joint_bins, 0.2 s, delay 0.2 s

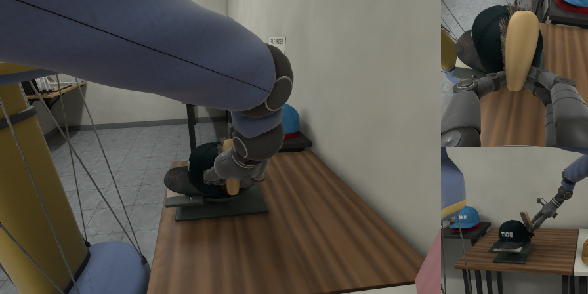R joints 69 51 -95 91 -52 27 114, 706 -204 139, -19 66 -73, 96 27 0, 31, tips 0 -25 175, 15 28 177, -15 29 178. Torso joints 894. Base. Camera 723 -714 469, -7 90 -42, 100 7 -3

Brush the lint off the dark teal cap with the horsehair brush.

109 146 136 161 159 86 164 27 128 128 128 128 128 128 128 128 128 129 128 128 128
